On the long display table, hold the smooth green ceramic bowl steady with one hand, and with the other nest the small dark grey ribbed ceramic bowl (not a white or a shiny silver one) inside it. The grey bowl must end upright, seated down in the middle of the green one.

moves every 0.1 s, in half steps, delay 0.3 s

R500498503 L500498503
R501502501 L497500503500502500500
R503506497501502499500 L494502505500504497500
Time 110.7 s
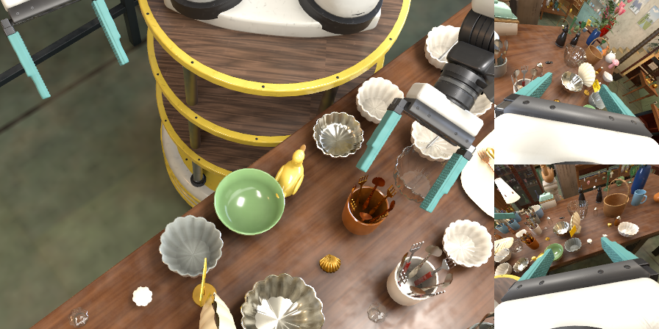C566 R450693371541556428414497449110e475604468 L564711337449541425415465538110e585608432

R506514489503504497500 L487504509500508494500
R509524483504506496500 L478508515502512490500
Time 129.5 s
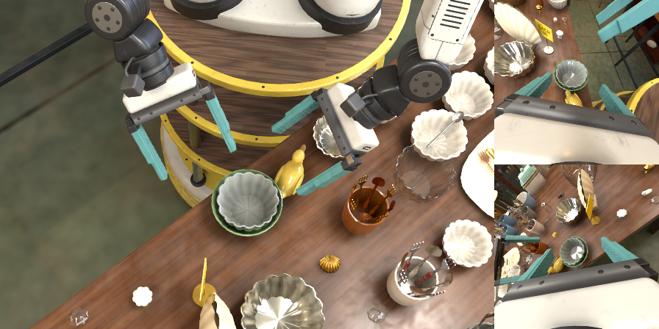C566 R490727354541573445409529470110e463607444 L527737360434572478468500595110e582612418

hold
hold
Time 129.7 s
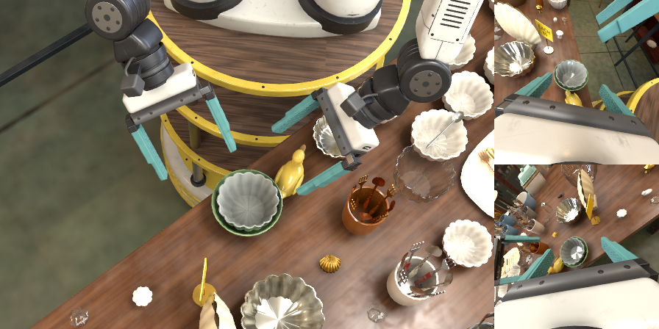C566 R490727354541573445409529470110e463607444 L527737360434572478468500595110e582612418

hold
hold
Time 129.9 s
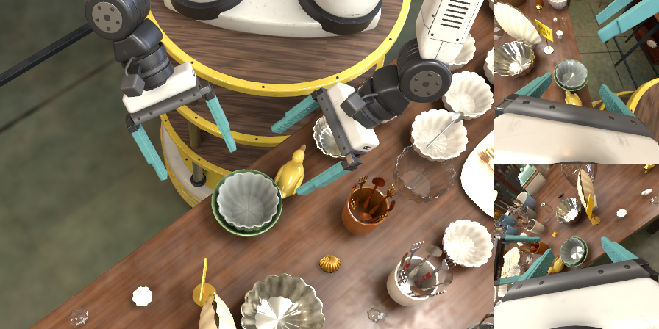C566 R490727354541573445409529470110e463607444 L527737360434572478468500595110e582612418

hold
hold
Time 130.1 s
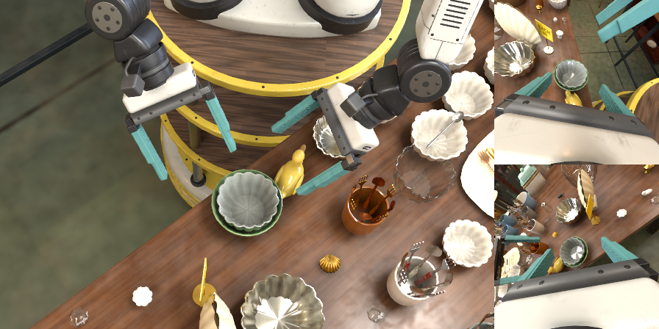C566 R490727354541573445409529470110e463607444 L527737360434572478468500595110e582612418

done
